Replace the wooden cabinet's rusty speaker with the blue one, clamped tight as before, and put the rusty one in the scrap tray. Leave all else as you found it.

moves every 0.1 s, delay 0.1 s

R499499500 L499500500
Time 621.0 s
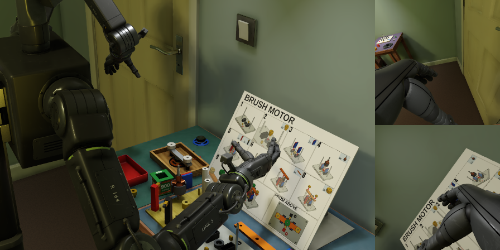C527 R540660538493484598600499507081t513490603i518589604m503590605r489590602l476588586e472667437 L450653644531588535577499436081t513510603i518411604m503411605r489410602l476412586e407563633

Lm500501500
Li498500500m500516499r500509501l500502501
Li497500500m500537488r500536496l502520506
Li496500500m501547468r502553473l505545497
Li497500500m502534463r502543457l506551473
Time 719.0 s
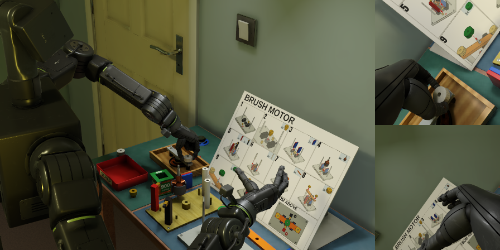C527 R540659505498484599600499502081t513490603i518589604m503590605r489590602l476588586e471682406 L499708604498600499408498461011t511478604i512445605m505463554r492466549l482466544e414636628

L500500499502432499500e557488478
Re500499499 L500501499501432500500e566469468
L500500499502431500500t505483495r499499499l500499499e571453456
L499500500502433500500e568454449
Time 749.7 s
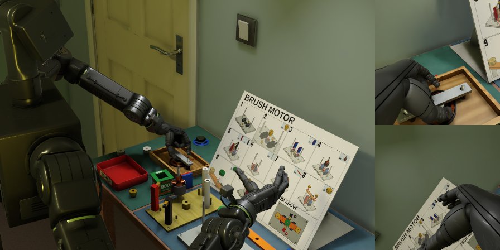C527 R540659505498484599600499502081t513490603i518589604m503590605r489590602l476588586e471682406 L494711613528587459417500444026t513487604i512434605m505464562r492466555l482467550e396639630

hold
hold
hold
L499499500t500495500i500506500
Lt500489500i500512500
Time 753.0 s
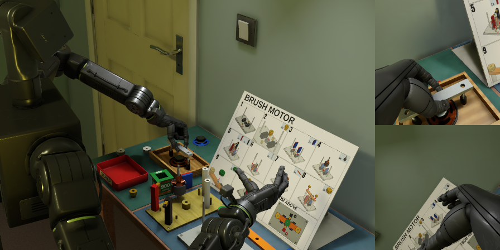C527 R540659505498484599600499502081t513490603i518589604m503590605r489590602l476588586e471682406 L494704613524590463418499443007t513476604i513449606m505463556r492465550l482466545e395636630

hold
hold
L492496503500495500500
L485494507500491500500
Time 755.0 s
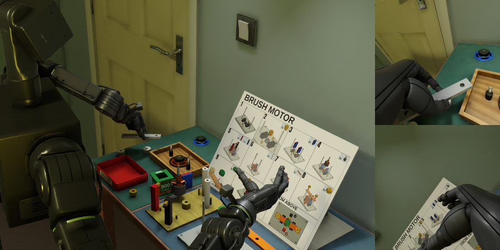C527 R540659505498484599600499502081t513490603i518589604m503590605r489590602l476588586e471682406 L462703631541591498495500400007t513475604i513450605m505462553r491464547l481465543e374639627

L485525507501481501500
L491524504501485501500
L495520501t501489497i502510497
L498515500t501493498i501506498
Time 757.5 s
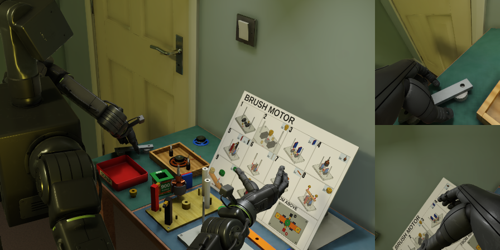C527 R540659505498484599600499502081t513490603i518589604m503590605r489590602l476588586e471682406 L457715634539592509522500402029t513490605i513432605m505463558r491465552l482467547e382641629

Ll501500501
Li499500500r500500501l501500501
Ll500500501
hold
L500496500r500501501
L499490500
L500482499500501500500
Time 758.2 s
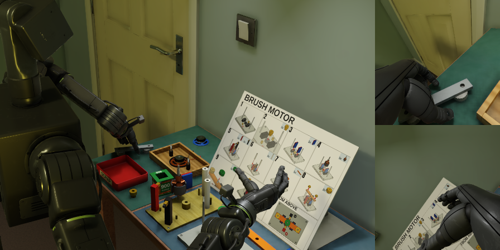C527 R540659505498484599600499502081t513490603i518589604m503590605r489590602l476588586e471682406 L457715634539592509522500402030t513490605i512432605m505463562r491465555l482468550e382641629

L501476498500502499500
L507472495500503498500
L519470489500506497500e505492502
L533472482501508495500e521489505
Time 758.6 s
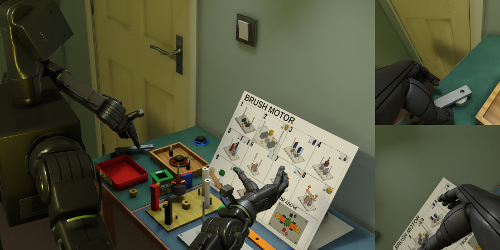C527 R540659505498484599600499502081t513490603i518589604m503590605r489590602l476588586e471682406 L457709634539592508520500402030t513490605i512432605m505463562r491466555l482468550e379640628

L546481474501511494500
L553490470501512493500
L557496468501513492500
L555500469500513492500
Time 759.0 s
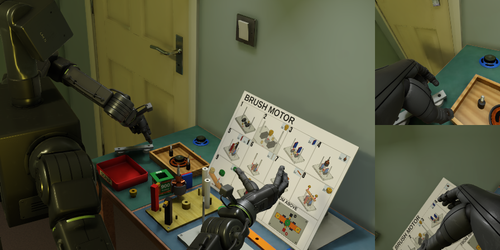C527 R540659505498484599600499502081t513490603i518589604m503590605r489590602l476588586e471682406 L470702627545589505510500400030t513490605i512432605m505463562r491466555l482468550e388637630

L550505471500511493500
L540511476500509494500e540506496
L528515483500507496500
L517516490500505497500
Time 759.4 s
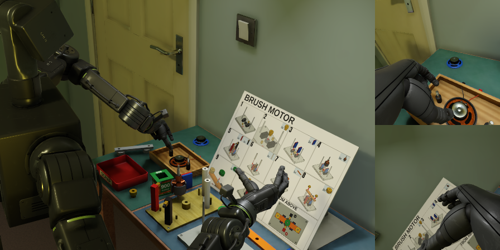C527 R540659505498484599600499502081t513490603i518589604m503590605r489590602l476588586e471682406 L487703618552585499497500400030t513490605i512432605m505463562r491466555l482468550e403639629

L507511495
L502506498
hold
hold
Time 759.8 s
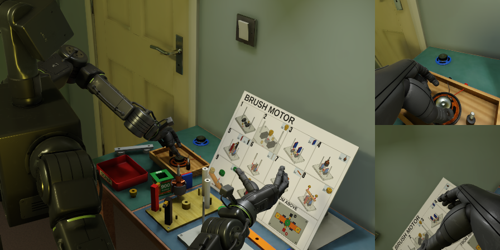C527 R540659505498484599600499502081t513490603i518589604m503590605r489590602l476588586e471682406 L492707615554584497493501400030t513490605i512432605m505463562r491466555l482468550e408641629

hold
L499506499
L498512498
L498515498
L498514498
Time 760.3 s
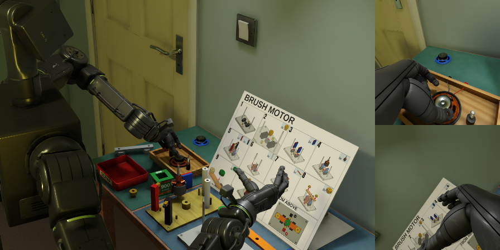C527 R540659505498484599600499502081t513490603i518589604m503590605r489590602l476588586e471682406 L492709615554584497493501400030t513490605i512432605m505463562r491466555l482468550e408642628

L499511499
L499509500
L499506500
hold
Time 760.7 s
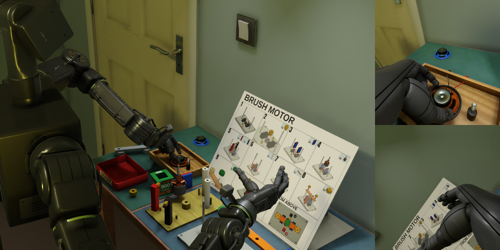C527 R540659505498484599600499502081t513490603i518589604m503590605r489590602l476588586e471682406 L491713614554584497493500400030t513490605i512432605m505463562r491466555l482468550e409644628

hold
hold
hold
L499498499t500494500i500506500
Lt500489500i500512500
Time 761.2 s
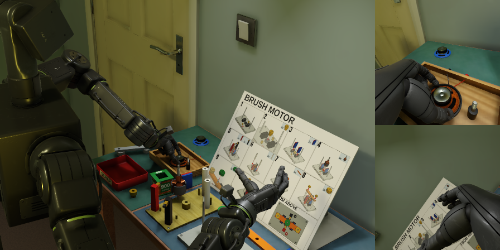C527 R540659505498484599600499502081t513490603i518589604m503590605r489590602l476588586e471682406 L491714615554584497493500400030t513490605i512432605m505463562r491466555l482468550e409644628

Lt500497500i500504500
Lt500493499i501507499m500500499r500500499l500500499
L499499499t501485496i502514496m500500497r500500497l501500498
Lt502476493i503523493
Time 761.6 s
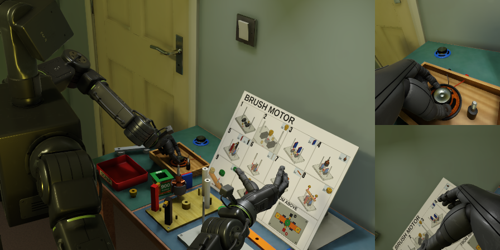C527 R540659505498484599600499502081t513490603i518589604m503590605r489590602l476588586e471682406 L491714614554584497493500400017t513481604i513440605m505463561r491466555l482468550e409644628

Lm500500497l501499498
Li503522493m500500497r500500498l501500498
Lt502479493i504522493r500500498
Lm500500497r500500498l500500498
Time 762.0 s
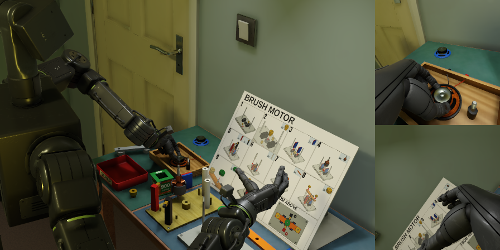C527 R540659505498484599600499502081t513490603i518589604m503590605r489590602l476588586e471682406 L491714614554584497493501400014t513479604i512442605m506463557r492466552l483467547e409644628

Lr500500498l500500498
hold
Lm500500498r500499498l500499498
hold
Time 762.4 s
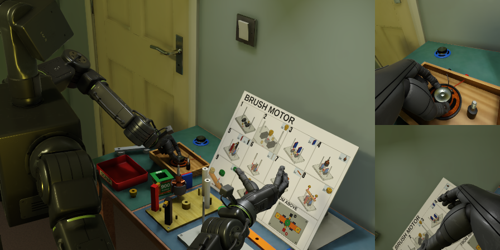C527 R540659505498484599600499502081t513490603i518589604m503590605r489590602l476588586e471682406 L491714614554584497493501400014t512479604i514441605m506463555r492466550l482467545e409644628

L499497500
L499493500m500499499r500499499l500499499
L499489500
L499485500
L499481500e499489501
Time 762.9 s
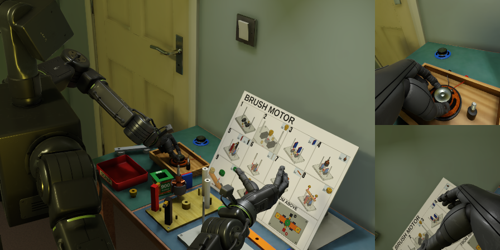C527 R540659505498484599600499502081t513490603i518589604m503590605r489590602l476588586e471682406 L491712614554584497493500400015t512479604i514442605m506462553r492465548l482466543e409644628

L499478499
L497476498500502500500
L492476497500505500500t503479493r500499499l500499500
L482479494500510500500
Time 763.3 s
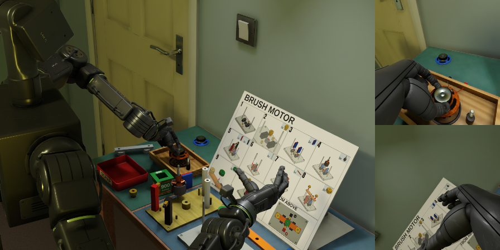C527 R540659505498484599600499502081t513490603i518589604m503590605r489590602l476588586e471682406 L491706614554584496493501400015t512479604i514442605m506462553r492465548l482465543e407640629

L470484490500515500500
L461490486500520500500
L458494485499523500500
L458497485499524500500
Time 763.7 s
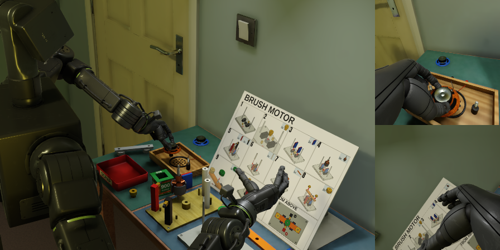C527 R540659505498484599600499502081t513490603i518589604m503590605r489590602l476588586e471682406 L484700611553584489479500402015t513479604i514442605m506462553r492464547l482465543e395638630

L459498485499524500500
L460499486500524500500
L461499486500525499500t504479493
L461500486500525500500
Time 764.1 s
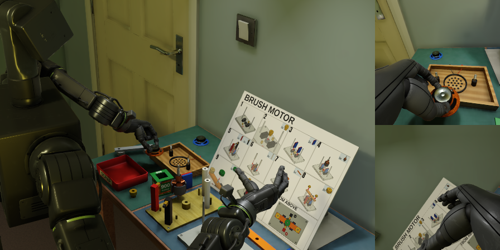C527 R540659505498484599600499502081t513490603i518589604m503590605r489590602l476588586e471682406 L470700606548584475454500411015t513479604i514442605m506462553r492464547l482465543e374638627

L460501485500525500500
L460503485500524500500
L460508484499523500500e456495474
L465514487499521500500
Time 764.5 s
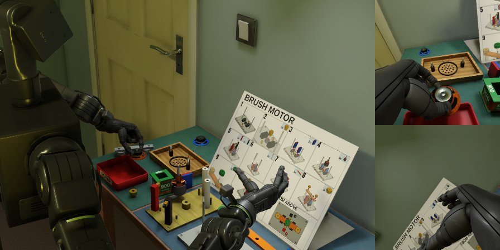C527 R540659505498484599600499502081t513490603i518589604m503590605r489590602l476588586e471682406 L458700601539585463431500427015t515479604i514442605m506462553r492464547l482465543e356638620

L474520491499517499500
L484520495500512500500
hold
L497506498500503500500
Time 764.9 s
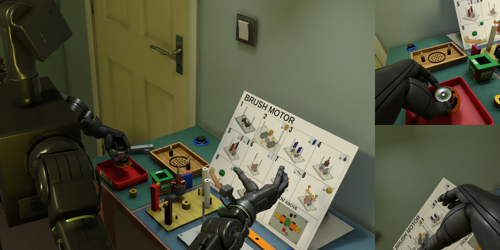C527 R540659505498484599600499502081t513490603i518589604m503590605r489590602l476588586e471682406 L449705598532584456419500441015t515479604i514442605m506462553r492464547l482465543e349636615

hold
hold
hold
L499504500
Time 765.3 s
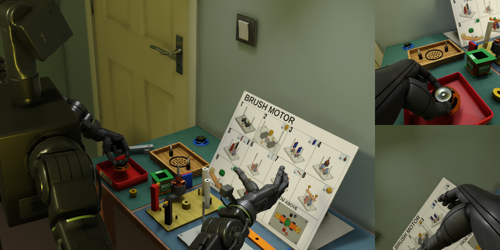C527 R540659505498484599600499502081t513490603i518589604m503590605r489590602l476588586e471682406 L447707597530584455417500445015t515479604i514442605m506462553r492464547l482465543e349636615

L499509501t501479493
L499512501
L499513500
L499514500
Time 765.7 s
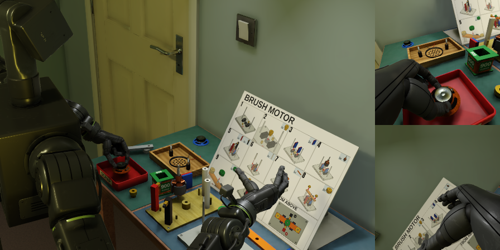C527 R540659505498484599600499502081t513490603i518589604m503590605r489590602l476588586e471682406 L447710598530584455417500445015t514479604i514442605m506462553r492464547l482465543e350637616

L499515500
L499514500
L499511499
L499507499
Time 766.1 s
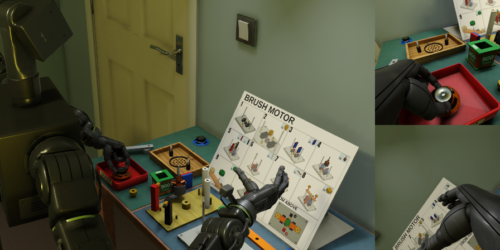C527 R540659505498484599600499502081t513490603i518589604m503590605r489590602l476588586e471682406 L447715598530584455417500445015t514479604i514442605m506462553r492464547l482465543e352639617

hold
hold
hold
hold
Lt501489498i501512497e503498502
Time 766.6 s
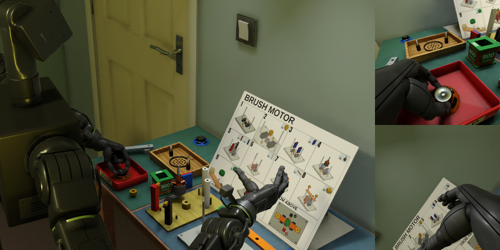C527 R540659505498484599600499502081t513490603i518589604m503590605r489590602l476588586e471682406 L447716598530584455417500445015t514479604i514442605m506462553r492464547l482465543e352640617

Lt499500500i500501500
Lt500501500i500499500
Lt500501500i500498500
Lt500501500i500498500
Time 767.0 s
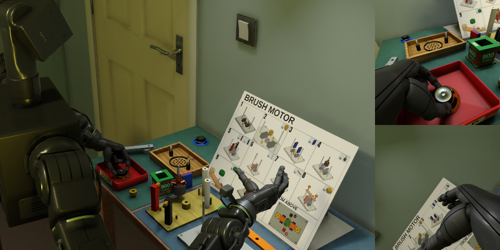C527 R540659505498484599600499502081t513490603i518589604m503590605r489590602l476588586e471682406 L447716598530584455417500445018t514481604i514440605m506462553r492464547l482465543e353639618

Lt500502500i500498500
Lt499509500i500492500m500501503r500502502l500502502
Lt499508500i499494500m500500505r500502503l500501502
Li499495500m500500505r500502506l501502504
Lt499502500m500500505l500500503
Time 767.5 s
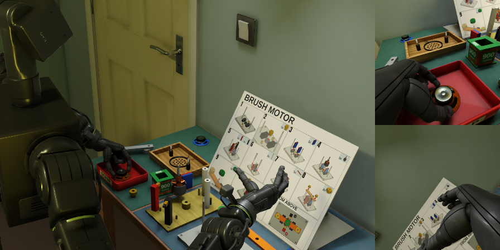C527 R540659505498484599600499502081t513490603i518589604m503590605r489590602l476588586e471682406 L447716598530584455417500445027t513488604i514433605m506463555r492465549l481466544e353639618

Lm500501504l500500502
Lm500501504r500500502l500500501
Lr500500502l501501503
hold
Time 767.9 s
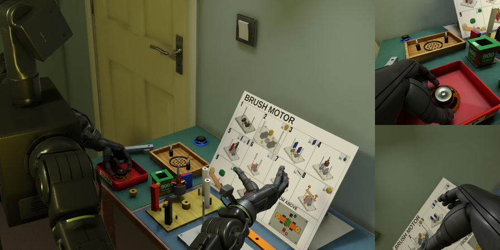C527 R540659505498484599600499502081t513490603i518589604m503590605r489590602l476588586e471682406 L447716598530584455417500445030t513490604i513432605m506464562r492466554l482467548e353639618

L500495500
L499488500
L500481500500499500500
L501475500500498500500
L508471506500496500500
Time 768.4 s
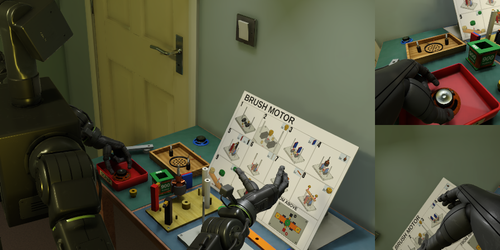C527 R540659505498484599600499502081t513490603i518589604m503590605r489590602l476588586e471682406 L447713598530584455417500444030t513490604i513432605m506464562r492466555l482467550e352638617

L518468516500493500500
L530471527500491499500
L540480536500489499500
L547489543499487499500
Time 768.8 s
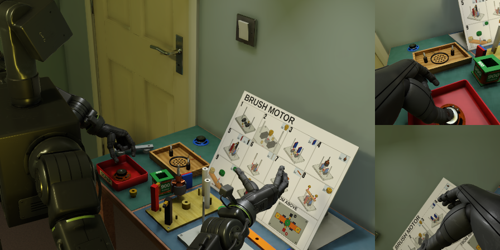C527 R540659505498484599600499502081t513490603i518589604m503590605r489590602l476588586e471682406 L452704602533584457421500439030t513490604i513432605m506464562r492466555l482467550e352636617

L550495546499485499500
L552498547500484499500
L552498547500483499500
L552499547500483499500
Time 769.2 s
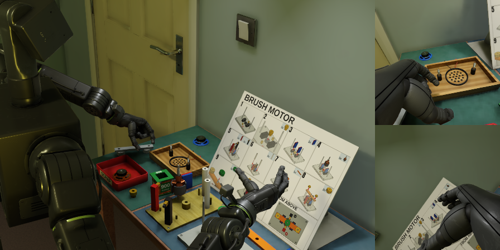C527 R540659505498484599600499502081t513490603i518589604m503590605r489590602l476588586e471682406 L468702616539583461430499428030t513490604i513432605m506464562r492466555l482467550e365638624

L552499547500482499500
L552499547501483499500
L553499547501483498500
L552500546501484498500
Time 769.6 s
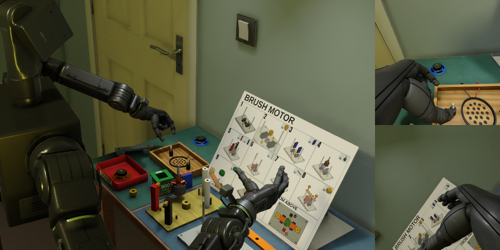C527 R540659505498484599600499502081t513490603i518589604m503590605r489590602l476588586e471682406 L485702632546583468445499417030t513490604i513432605m506464562r492466555l482467550e380640629

L552502546501484499500
L547508542501486499500e555508498
L539517535501488499500e550510495
L527524525501491499500
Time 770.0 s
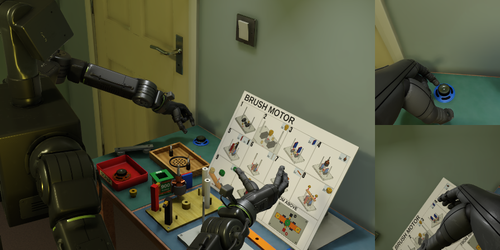C527 R540659505498484599600499502081t513490603i518589604m503590605r489590602l476588586e471682406 L502703647551582476459499409030t513490604i513432605m506464562r492466555l482467550e398642630

L516526515501493499500
L507522508
hold
L500506501
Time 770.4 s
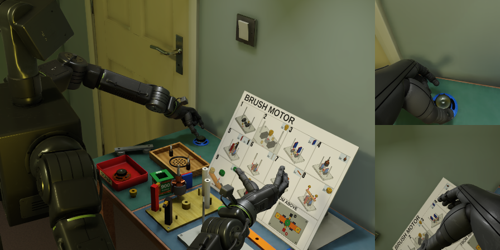C527 R540659505498484599600499502081t513490603i518589604m503590605r489590602l476588586e471682406 L509710653554582481467500406030t513490604i513432605m506464562r492466555l482467550e408646628

L499502500
hold
hold
L499505500
